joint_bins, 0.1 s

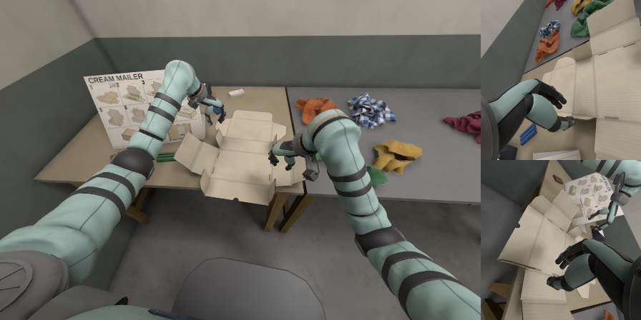R joints 46 16 -20 116 89 -133 38, 458 -49 143, 7 -15 -99, 45 89 -10, 27, tips 12 20 105, 17 59 105, 4 59 105. L joints 62 30 -9 69 90 -113 10, 629 207 145, -12 8 -99, -65 75 14, 27, tips 13 -20 104, 18 -59 105, 4 -59 105. Torso joints 218. Base. Head 10 44. Camera 156 16 552, 59 12 -80, 17 -98 -3

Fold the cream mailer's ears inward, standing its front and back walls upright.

103 127 124 150 98 159 76 85 128 128 128 128 128 128 128 128 128 131 128 135 112 145 122 91 83 128 128 128 128 128 128 128 128 128 128 128 128 128 128 128
